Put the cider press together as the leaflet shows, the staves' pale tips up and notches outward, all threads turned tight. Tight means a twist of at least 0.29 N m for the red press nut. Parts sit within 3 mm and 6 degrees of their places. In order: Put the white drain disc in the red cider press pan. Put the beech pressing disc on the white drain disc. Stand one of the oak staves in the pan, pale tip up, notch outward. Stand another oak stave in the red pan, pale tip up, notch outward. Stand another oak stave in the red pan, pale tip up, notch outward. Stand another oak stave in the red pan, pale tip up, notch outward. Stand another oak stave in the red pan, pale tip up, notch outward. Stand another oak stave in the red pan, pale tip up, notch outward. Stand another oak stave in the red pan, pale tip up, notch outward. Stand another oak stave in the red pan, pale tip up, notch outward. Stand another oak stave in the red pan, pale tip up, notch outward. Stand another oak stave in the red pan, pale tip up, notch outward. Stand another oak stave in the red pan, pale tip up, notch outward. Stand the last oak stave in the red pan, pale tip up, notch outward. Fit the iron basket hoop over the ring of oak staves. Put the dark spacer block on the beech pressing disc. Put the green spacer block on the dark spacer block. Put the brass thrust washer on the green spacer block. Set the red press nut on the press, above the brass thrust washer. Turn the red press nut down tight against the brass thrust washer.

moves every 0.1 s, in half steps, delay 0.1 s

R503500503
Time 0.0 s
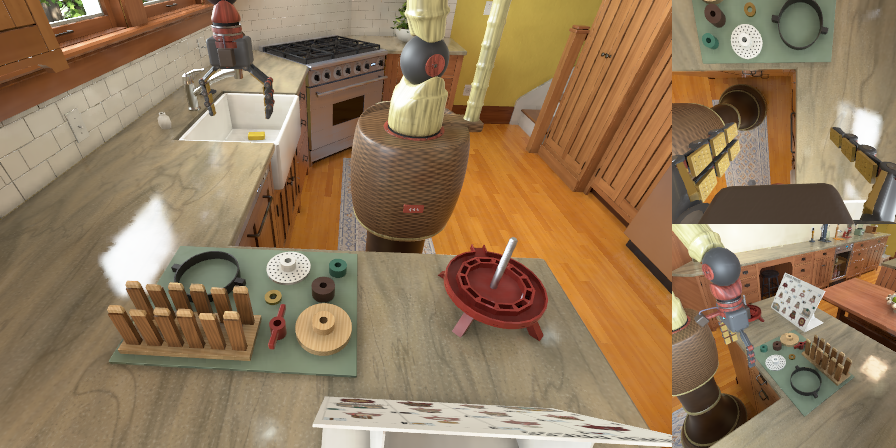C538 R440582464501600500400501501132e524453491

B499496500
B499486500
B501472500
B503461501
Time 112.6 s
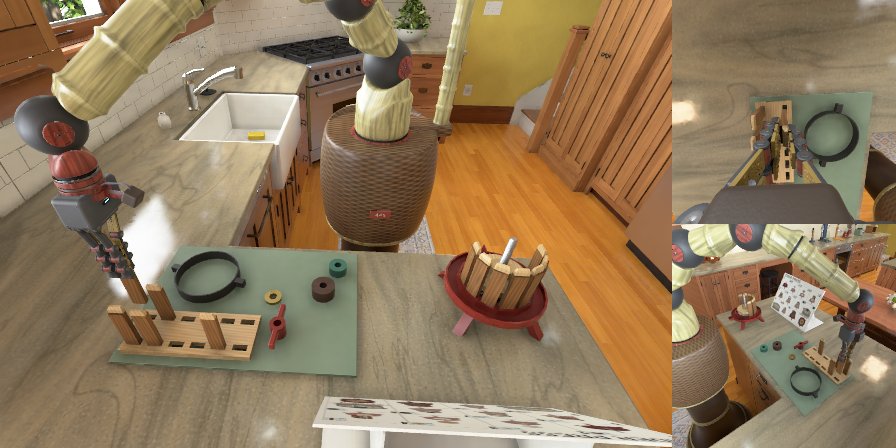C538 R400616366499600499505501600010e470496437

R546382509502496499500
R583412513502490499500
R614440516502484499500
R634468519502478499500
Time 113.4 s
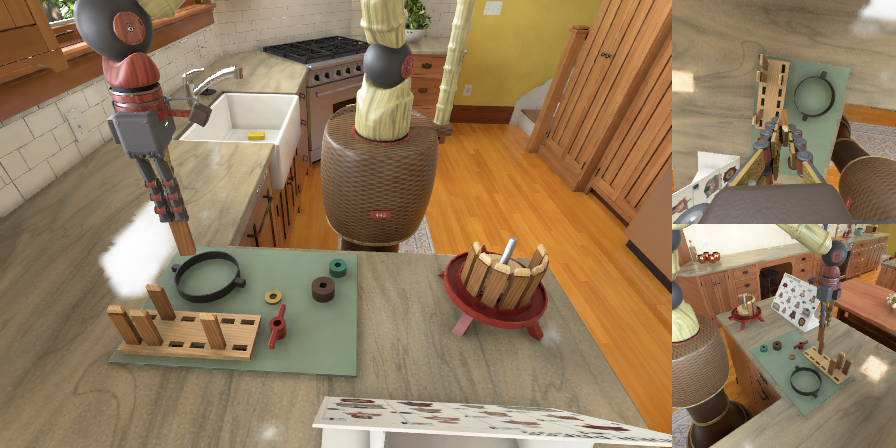C538 R435587370498600500482500598010e496469450

R637486520500454497500
R640486520502454499500
R640486520503454497500
R639486518503454497500
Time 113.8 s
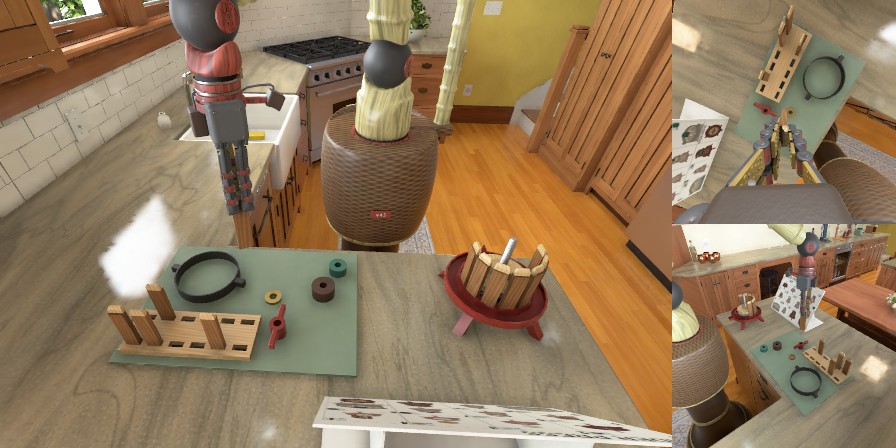C538 R462585374499600499452500588010e511460458

R639486518500454497500
R639486518500454497500
R640484520500454497500
R642484519500454497500
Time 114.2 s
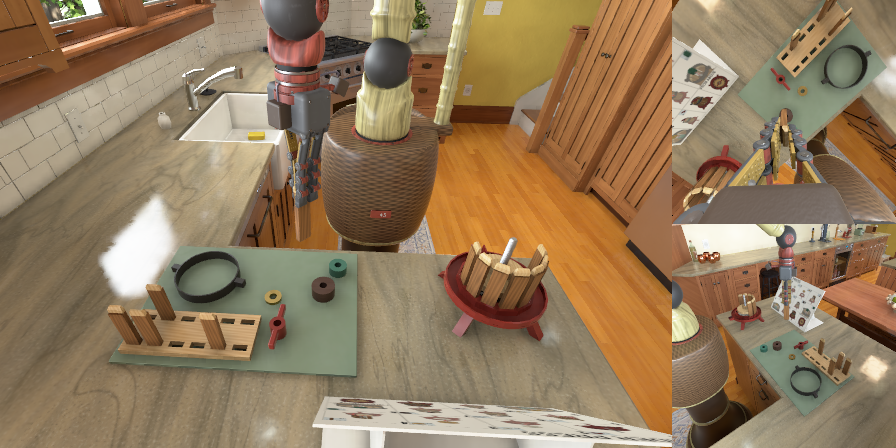C538 R490582377499600500427499568010e524455467

R640486517500454497500
R640486517502454499500
R642486519503454497500
R642486519502454496500
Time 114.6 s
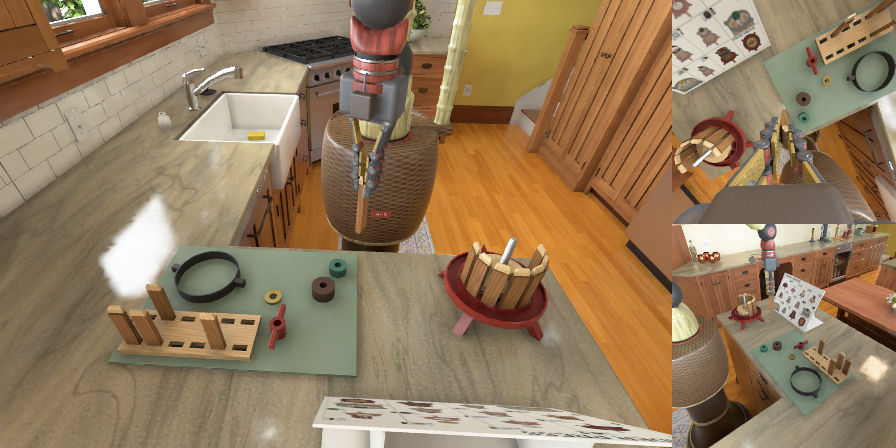C538 R517579381498600500409499541010e533452475

R642486519500454497500
R640486520500454497500
R643486520500454497500
R643486520502454496500
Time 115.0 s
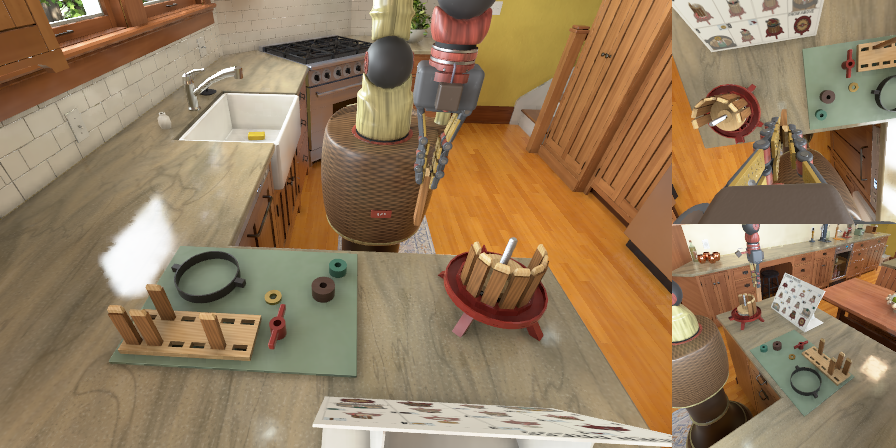C538 R545576384498600500401498510010e538451479

R642488519500454497500
R642492519500454497500
R643498520502458499500
R643510520503464497500
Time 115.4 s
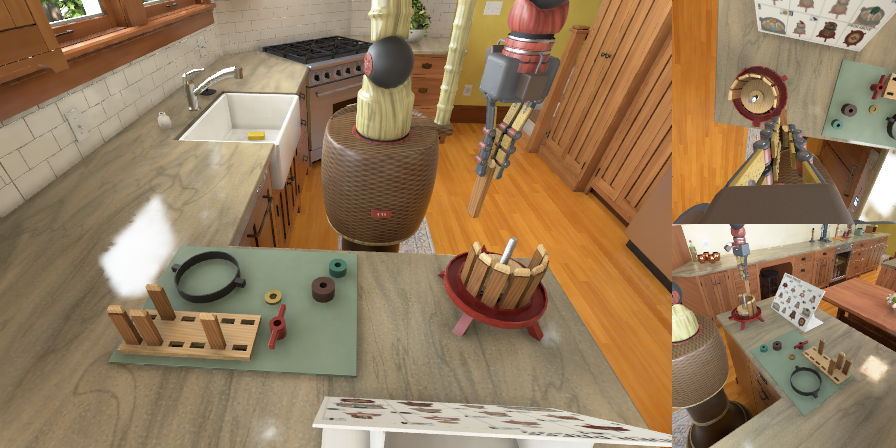C538 R572573387498600500402498478010e543451479

R639528518502470496500
R625558517500476497500
R605586515500484497500
R571614512500490497500
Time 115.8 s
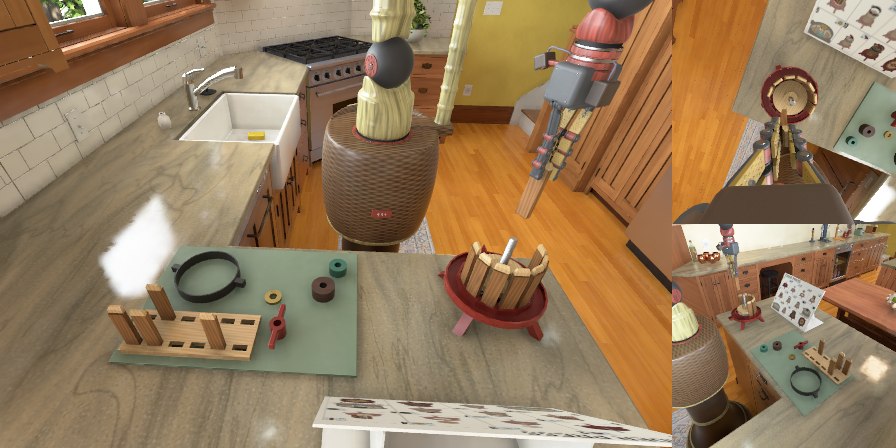C538 R599578391498600500410499457010e553454472

R538630508
R514630504
R505618503
R503592503
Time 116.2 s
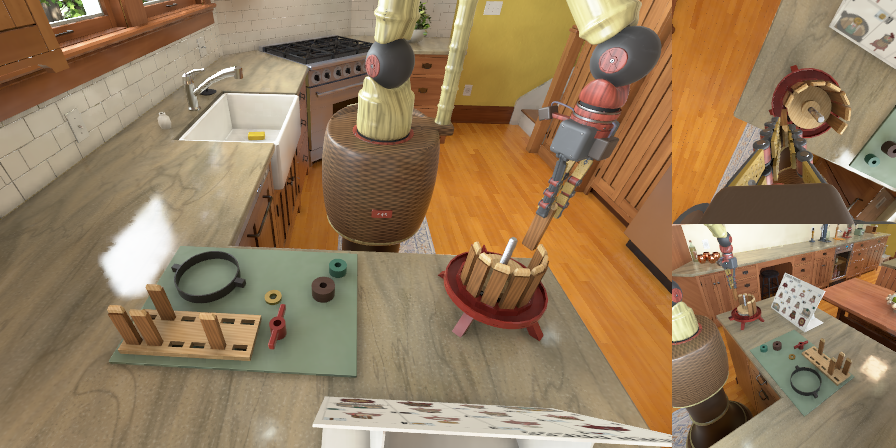C538 R608602392499600501412499453010e564462460

R503566503
R504534502
hold
hold
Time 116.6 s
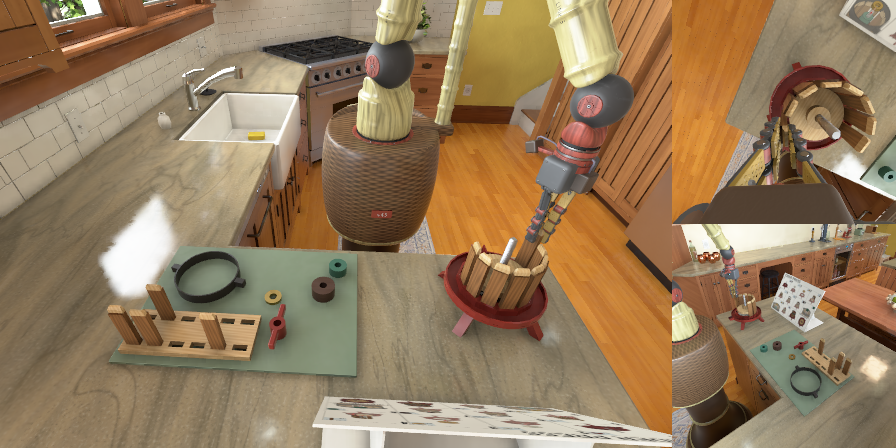C538 R608616392499600501412500453010e568468454

hold
R503504503
R500508500502500499500
R497512500
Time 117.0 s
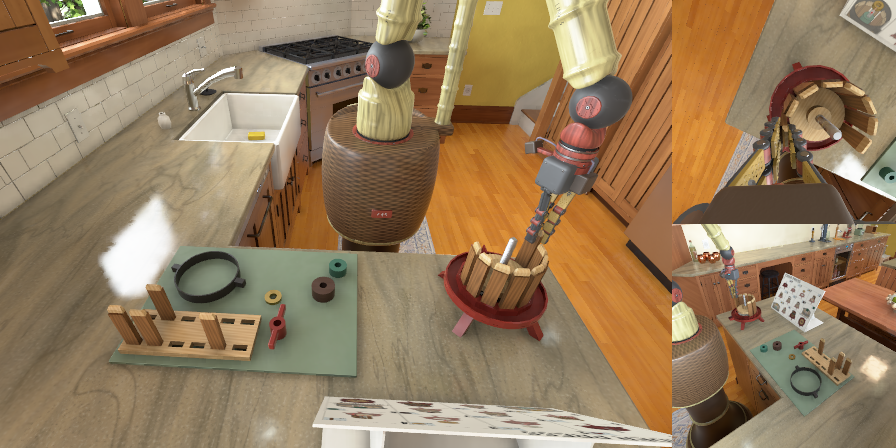C538 R608616392500600500412500453010e568468454

R498514501502500499500
R503514503
R503512503
R503512503
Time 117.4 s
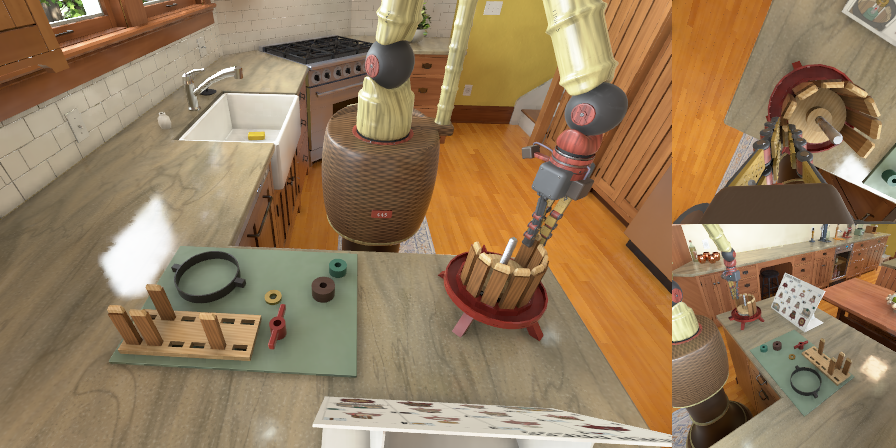C538 R607619391501600502412501453010e569470452

R503512503
R503514503
R503514503
R503514503
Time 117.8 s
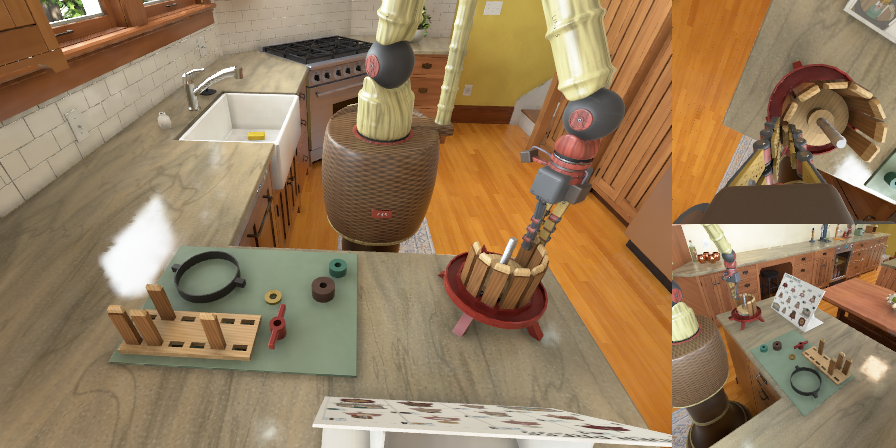C538 R607621391501600502412501453010e569471451

R503514503
R503514503
R501502504
hold
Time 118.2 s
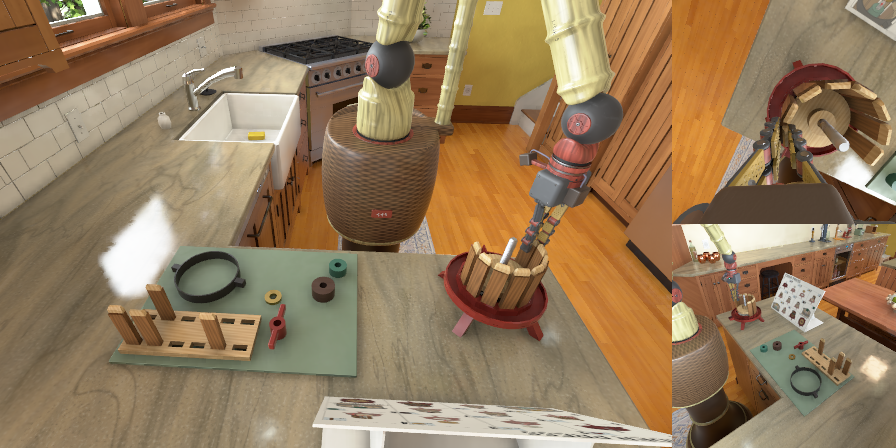C538 R607622391501600502412501453010e570471450

hold
hold
R503502503
hold
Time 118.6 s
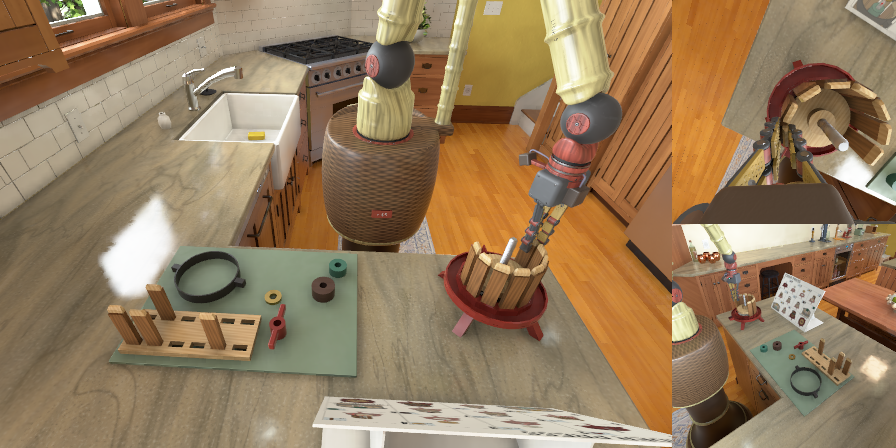C538 R607622391501600502412502453010e570471450

R503502503498500501514
hold
hold
hold
hold
